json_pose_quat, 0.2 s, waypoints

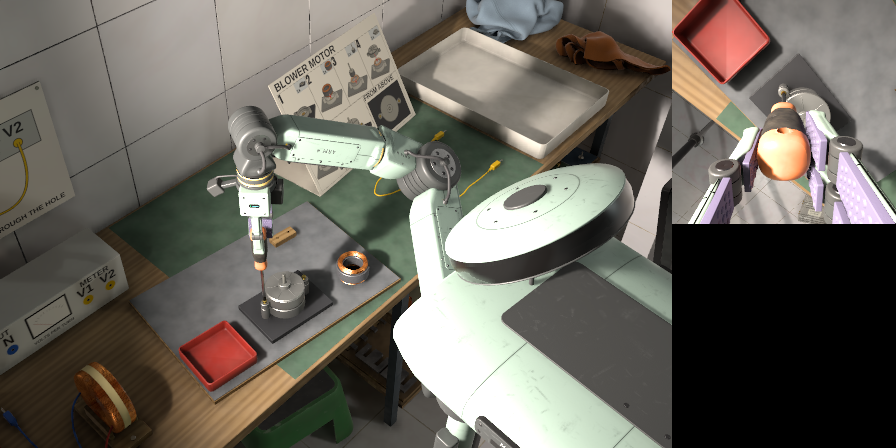R 628 111 1108, 2 1 -100, 75 -67 1, 31. Base. Camera -247 676 2148, 54 -47 -70, -65 -76 0
{"arm": {"position": [0.628, 0.111, 1.108], "rotation": [0.002, -0.913, -0.408, -0.010], "gripper": 0.031}, "base": [0.000, 0.000, 0.000]}

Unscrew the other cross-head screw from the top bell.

{"arm": {"position": [0.629, 0.110, 1.106], "rotation": [0.004, -0.771, -0.637, -0.009], "gripper": 0.022}}
